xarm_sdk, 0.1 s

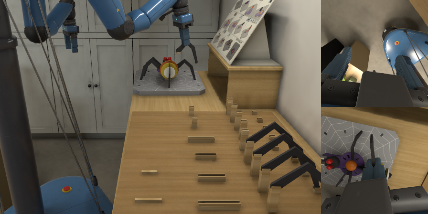R 601 -134 214, 20 -4 -98, -18 -98 0, 5. L 270 420 126, 0 1 -100, 0 -100 -1, 94. Base. Camera -236 -1205 470, 51 77 -38, 84 -55 1
right.set_servo_cartesian([600.9, -133.7, 214.1, 179.7, -11.9, -10.0])
right.set_gripper_position(48)
left.set_servo_cartesian([270.3, 420.0, 126.2, -179.6, -0.1, -0.1])
left.set_gripper_position(850)
base.move(0.0, 0.0, 0.0)

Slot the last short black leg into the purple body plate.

right.set_servo_cartesian([629.0, -84.8, 210.8, 180.2, -12.0, -8.1])
right.set_gripper_position(2)
left.set_servo_cartesian([270.2, 420.0, 126.2, -179.6, -0.1, -0.1])
